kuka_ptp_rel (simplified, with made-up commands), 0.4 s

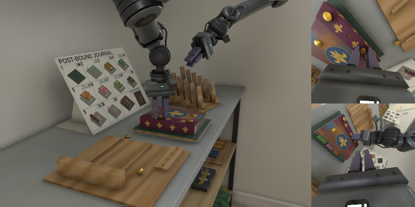R joints 5 75 -44 131 -22 0 133, 337 -145 1061, 30 79 -54, 16 52 84, 13. L joints 60 11 -96 82 -74 -27 106, 392 12 892, 0 0 -100, 79 61 0, 24. Torso joints 662. Base. Camera 23 872 1220, 39 -87 -29, -91 -41 -1

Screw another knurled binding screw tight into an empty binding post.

L: PTP_REL {A1 -3.03, A2 0.43, A3 4.39, A4 -0.44, A5 -2.31, A6 -3.46, A7 42.67}
L: GRIP(0.0)
